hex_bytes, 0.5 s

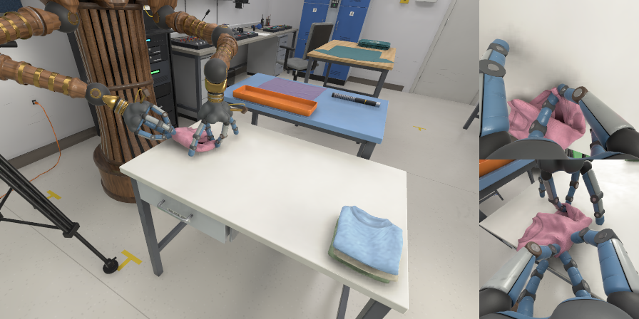R -253 486 873, 85 53 6, -37 67 -65, 0, tips 0 -10 178, 45 0 179, 2 10 178, -48 0 179. L -66 510 854, 0 100 0, 75 0 -66, 0, tips 0 9 181, 124 0 173, 0 -10 179, -124 0 173. Base. Camera 1231, 4 57 82, 100 -6 0

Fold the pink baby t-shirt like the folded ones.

800800800800800800FF580080080080080080080080080080080080080A7937007E28037FFFFF8008008007C8800814800800800838800814800800800
